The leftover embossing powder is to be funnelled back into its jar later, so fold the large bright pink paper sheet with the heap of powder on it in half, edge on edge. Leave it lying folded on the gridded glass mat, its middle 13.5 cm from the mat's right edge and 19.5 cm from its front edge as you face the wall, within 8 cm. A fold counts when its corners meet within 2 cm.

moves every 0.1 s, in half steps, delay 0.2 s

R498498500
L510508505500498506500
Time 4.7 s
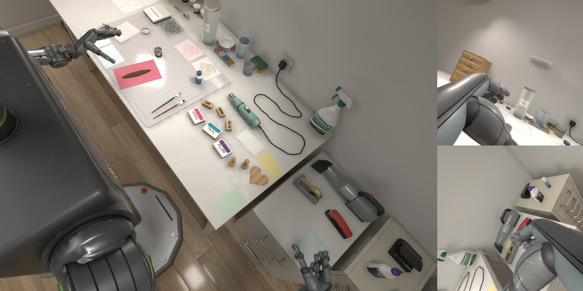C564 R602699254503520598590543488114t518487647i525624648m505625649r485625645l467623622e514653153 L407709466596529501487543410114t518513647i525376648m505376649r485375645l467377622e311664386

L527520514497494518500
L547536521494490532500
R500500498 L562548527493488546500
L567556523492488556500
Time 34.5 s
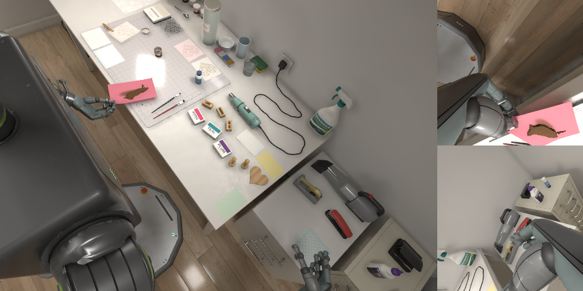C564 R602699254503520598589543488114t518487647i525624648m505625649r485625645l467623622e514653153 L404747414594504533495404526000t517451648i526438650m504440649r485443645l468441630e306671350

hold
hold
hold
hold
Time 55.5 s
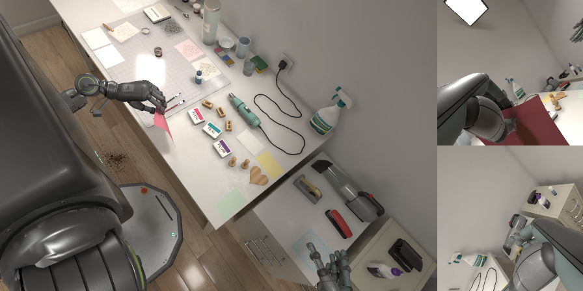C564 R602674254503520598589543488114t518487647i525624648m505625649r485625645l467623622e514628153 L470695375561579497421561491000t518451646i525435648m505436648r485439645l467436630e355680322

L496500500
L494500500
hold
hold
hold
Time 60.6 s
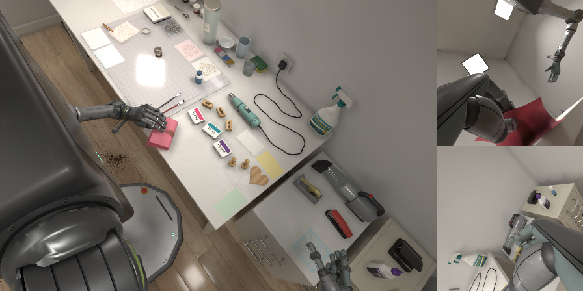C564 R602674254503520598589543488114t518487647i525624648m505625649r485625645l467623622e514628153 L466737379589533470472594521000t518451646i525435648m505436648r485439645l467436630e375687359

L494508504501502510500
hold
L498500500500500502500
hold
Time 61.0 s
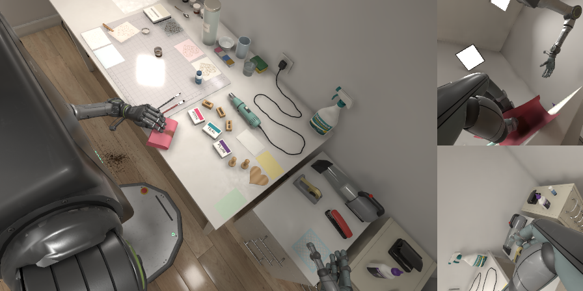C564 R602674254503520598589543488114t518487647i525624648m505625649r485625645l467623622e514628153 L465739379586540469465591521000t518451646i525435648m505436648r485439645l467436630e373687360

hold
hold
Rt521510502i501508497m500504500r500501500
Rt557546496i503524488m500520497r499510497l499502499
Rt571581475i505538475m500537489r497526489l495507495
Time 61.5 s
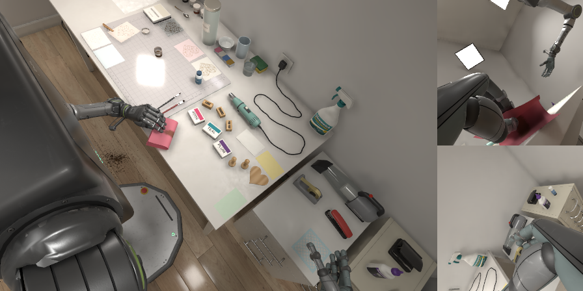C564 R602674254503520598589543488114t521489648i525625648m505625649r485625645l467623622e514628153 L465739379586540469465591521000t518451646i525435648m505436648r485439645l467436630e372687359

Rt546605452i505537472m500547477r496532484l490516488
Rt496597445i504525478m501532481r496528483l488518484
Rt474562463i502511489m501517487r497522482l490517483
Ri501505495m500509492r498515486
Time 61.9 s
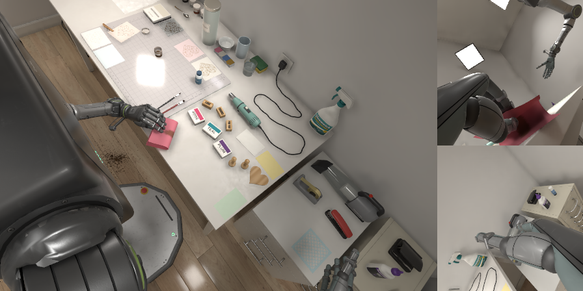C564 R602674254503520598589543488056t592595605i530664623m505673630r481658630l458636613e514628153 L465739379586540469465591521000t518451646i525435648m505436648r485439645l467436630e372687359

Rt489508496i501505494m500506494
R494498504502500502500t496502500l499504495
R483506517509502517500l499504495 L496500502
R465518536518506533500t501500500l499503496
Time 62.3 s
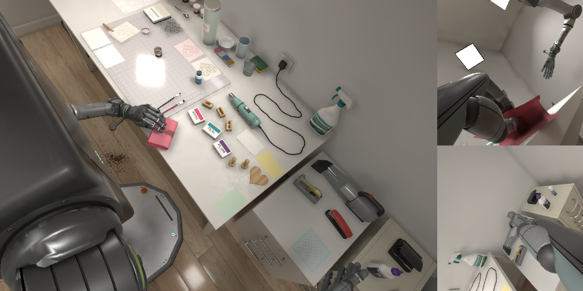C564 R602674254503520598589543488035t567623589i532670617m505682622r479672616l453643606e514628153 L465739379586540469465591521000t518451646i525435648m505436648r485439645l467436630e372687359

R446530556528510556500t499500500 L494500502
R431538573535514573500t499501499l500503497
R422540583538516585500t497502499 L494500502
R418540586536516589500 L494500502500502500500
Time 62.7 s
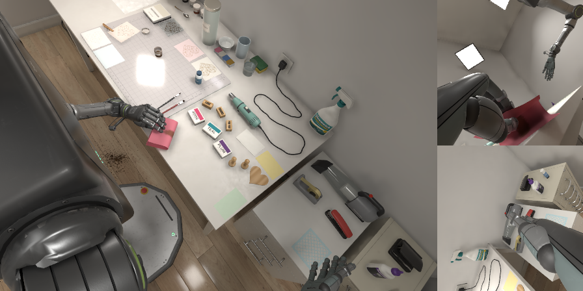C564 R595678262504508600574567492036t567623589i532671616m505682622r479673616l453643605e511637156 L464739379586540469465591521000t518451646i525435648m505436648r485439645l467436630e372687360

R415540588531518592500t498501500l499503496
R415538588527518592500l499502497 L496500502
R416540586523520594500
R416540584519522594500
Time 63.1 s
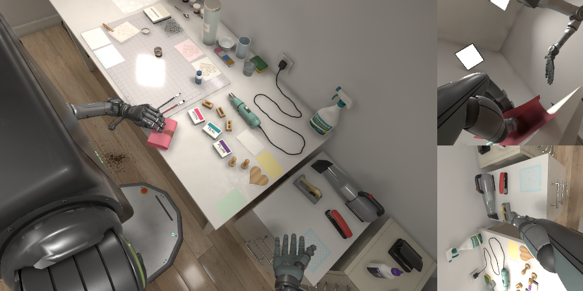C564 R582684276515493599530595502035t565624588i532671616m505682622r479673616l453646602e504652165 L464739379586540468465591521000t518451646i525435648m505436648r485439645l467436630e372687360

R420544578515526595500t502499500l500501498 L496498500
R427548573509528595500l500502497
R431552567505530595500
R435556564499532592500
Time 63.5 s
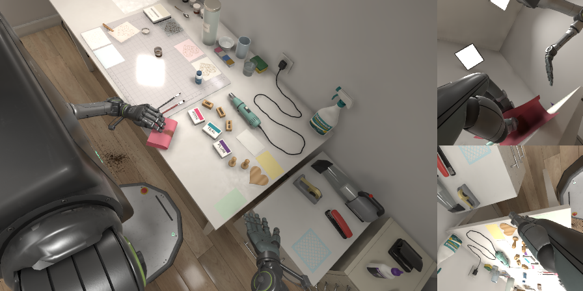C564 R570692289534496594478597512035t566624588i532671616m505682622r479673616l453644604e497665177 L464739379586540468465591522000t518451646i525435648m505436648r485439645l467436630e372687360

R436562560495534592500l499503497
R438564558491536592500
R436568554489538591500t499500500l499503496
R436568552485538591500l500501498
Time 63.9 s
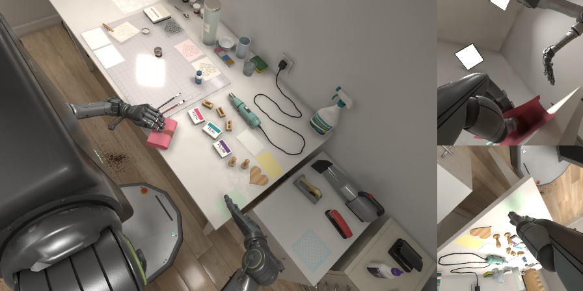C564 R560703298548519586435573520035t567623588i532671616m505682622r479673616l453646602e491676191 L464739379586540468465591521000t518451646i525435648m505436648r485439645l467436630e372687360

R432570549481540591500l500499500
R428568551479540591500l500499501
R422566553475540590500
R418560552474538588500
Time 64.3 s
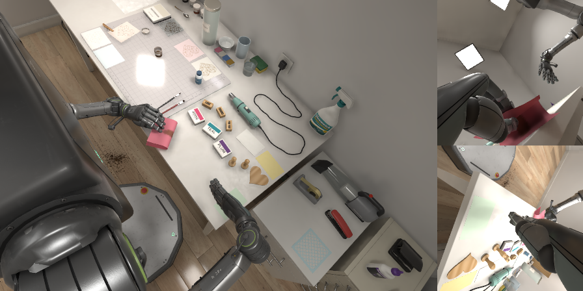C564 R550716306548552571413535533035t566624588i532671616m505682622r479673616l452646601e486684208 L464739379586540468465591521000t518451646i525435648m505436648r485439645l467436630e372687360

R412554556470538588500
R405548559466536588500
R397544567464534588500
R388540574462530587500
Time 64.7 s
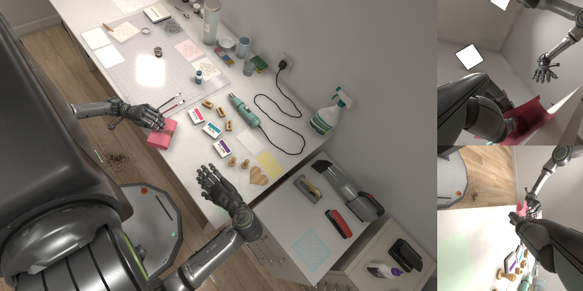C564 R535728314528582551414498551035t566624588i532671616m505682622r479673616l452646601e482688225 L463739380586540468465591521000t518451646i525435648m505436648r485439645l467436630e372687360

R380544586462524583500
R375550595466514576500
R378570604480500559500
R388584602493490540500
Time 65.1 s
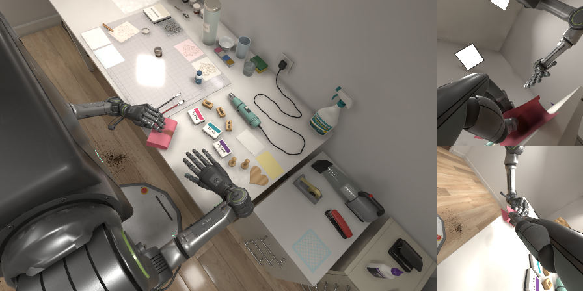C564 R514736327491595529430473566035t566623588i532671616m505682622r479673616l452646601e477690245 L463739380586540468465591521000t518451646i525435648m505436648r485439645l467436630e372687360

R408582586504486524500
R427564561509488513500
R458536533508492507500
R481516513
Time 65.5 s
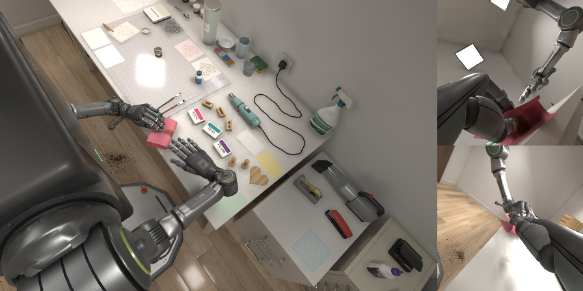C564 R496749342471592525432462563035t566624588i532671616m505682622r479673616l452646601e475688261 L463739380586540468465591521000t518451646i525435648m505436648r485439645l467436630e372687360

hold
hold
hold
hold
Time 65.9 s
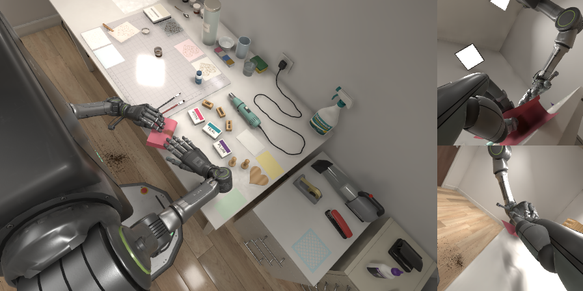C564 R493751344470592526432460561035t566623588i532671616m505682622r479673616l452646601e475688263 L463739380586540468465591521000t518451646i525435648m505436648r485439645l467436630e372687360

hold
R500498496 L502498496
L502496496
hold
R500498496
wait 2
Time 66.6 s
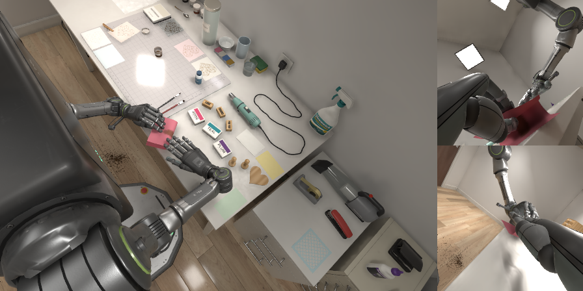C564 R494751344470592527432460561035t566623588i532671616m505682622r479673616l452646601e475688262 L464739379586540468465591521000t518451646i525435648m505436648r485439645l467436630e372687360

R498500498
R498506498 L498498498500502500500
R500510498
R500512498 L496498500500504500500
R500514498 L496500500500504500500
R498514498 L496500500500504500500
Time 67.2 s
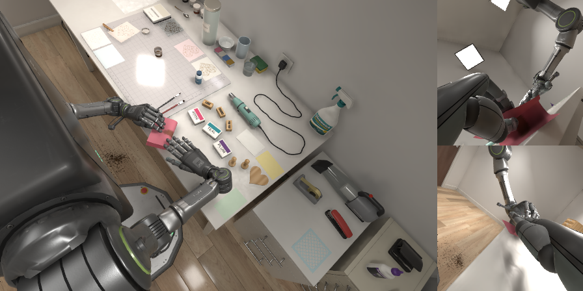C564 R494752344470592527432460561035t566623588i532671616m505682622r479673616l452646601e475688262 L463739379585540467465591521000t518451646i525435648m505436648r485439645l467436630e372687360

R498514498 L498498500500504500500
R498512498
R500514498
R500514498
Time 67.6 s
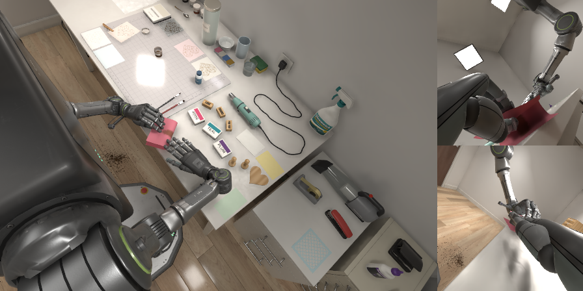C564 R493755344470592527432460561035t566623588i532671616m505682622r479673616l452646601e476688263 L463739380585540465466591522000t518451646i525435648m505436648r485439645l467436630e373687361

R502514498
R500514498
R502512500
R502512498
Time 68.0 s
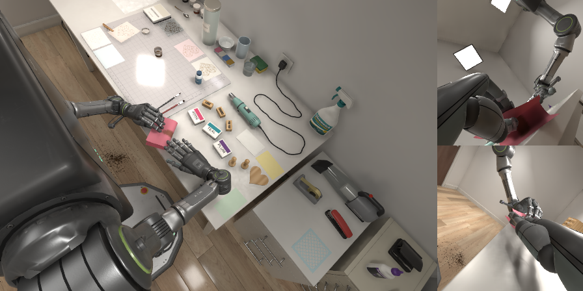C564 R493757344470591526432460561035t566623588i532671616m505682622r479673616l452646601e477688263 L463739380585540465466591522000t518451646i525435648m505436648r485439645l467436630e373686362

R504512498
R504514498
R504514498
R504514498
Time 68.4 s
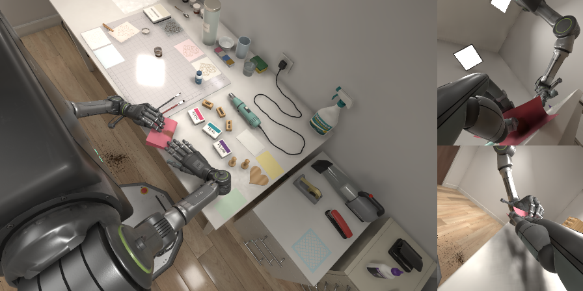C564 R494760344470592527432460561035t566623588i532671616m505682622r479673616l452646601e479688263 L463739380585540465466591522000t518451646i525435648m505436648r485439645l467436630e373686362

R506512498
R504510498
R504508498
R502508498
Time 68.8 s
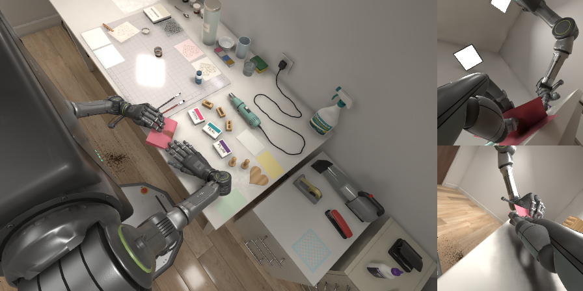C564 R495762344470591527432460561035t566623588i532671616m505682621r479673616l452646601e481687264 L463739380585540465466591522000t518451646i525435648m505436648r485439645l467436630e373686362

R500508498
R500506498
R500506498
R500506498
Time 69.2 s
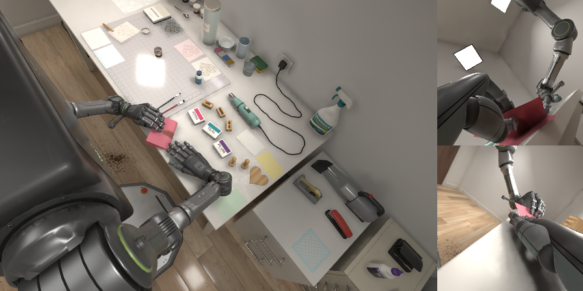C564 R495764344470591527432460561035t566623588i532671616m505682621r479673616l452646601e482687264 L463739380585540465466591522000t518451646i525435648m505436648r485439645l467436630e373686362

hold
hold
Ri500501499
hold
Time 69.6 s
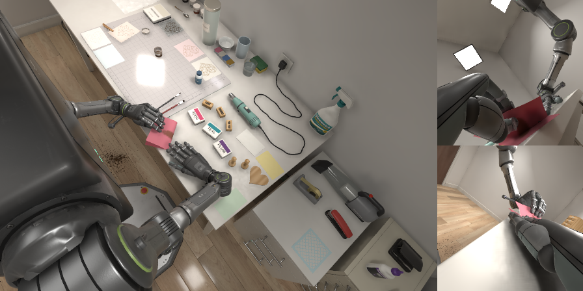C564 R495765344469591527432459561036t566623588i532671615m505683620r479673616l452646601e483687264 L463739380585540465466591522000t518451646i525435648m505436648r485439645l467436630e373686362

Ri500499500
Ri500499501
R498502498
R500504498498500498500m500498502
R500508498496500496500
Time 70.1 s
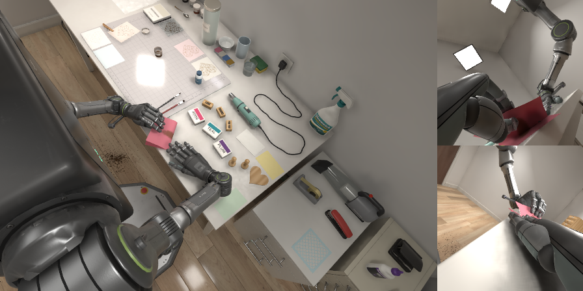C564 R495765344469591527432459561036t566623588i532671615m505683620r479673616l452646601e483687264 L463739380585540465466591522000t518451646i525435648m505436648r485439645l467436630e373686362

R502510496496500494500
R502512496494500494500i500499500m500497504r500499501
R502512496494500494500i500499501
R502514496492500493500i500498503r500497503
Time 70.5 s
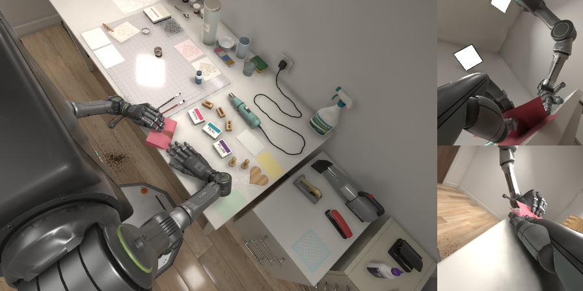C564 R496765344470592527431460561038t566624588i532673613m505685618r479674614l452646601e483687264 L463739380585540465466591522000t518451646i525435648m505436648r485439645l467436630e373686362

Rt499501500i500497503m499494508
Ri499496505m499493508r499496505
Ri500497503m499494508r499496505l500499501
Rt501499501i499495506
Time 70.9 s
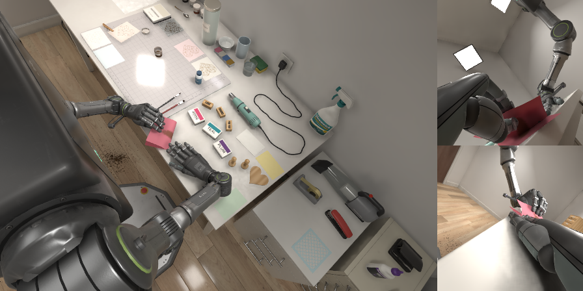C564 R496766344471592527431460561038t566624588i532673612m505686617r479675613l452647601e484687265 L463739380585540465466591522000t518451646i525435648m505436648r485439645l467436630e373686362

Rt502499501i499494507m500493508r499494506
Rr499494507
Ri499493507m500492508r499494507l500499501 L498498496500498500500
Rt500500501i499493508m500492509 L496498494500496500500
